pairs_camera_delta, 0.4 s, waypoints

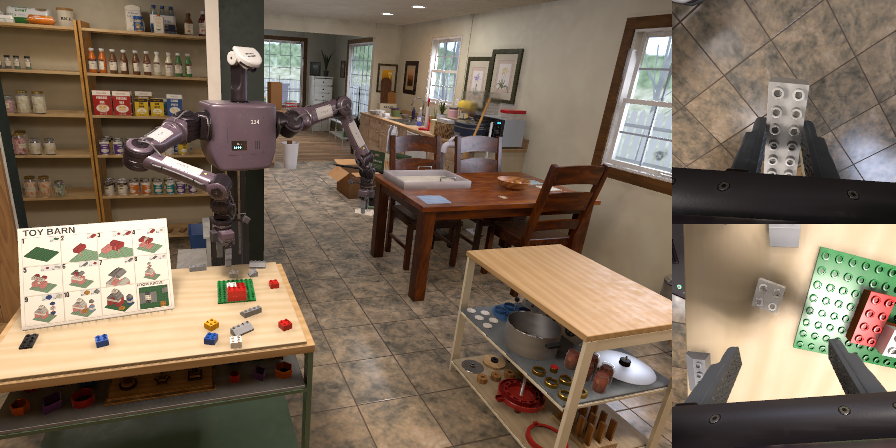R -413 128 1645, -6 94 33, 54 31 -78, 81. L 149 -73 2360, -5 94 33, 39 -28 88, 30. Base. Camera 789, 5 -94 -33

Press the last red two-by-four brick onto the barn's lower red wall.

R: position x=-77 y=-12 z=+25 rotation rx=-2.0 ry=+37.3 rz=+13.1 | L: position x=+0 y=+0 z=+0 rotation rx=+0.0 ry=+0.0 rz=-0.1 grip=-30 | base forward=+0 left=+0 turn_left=+0.0
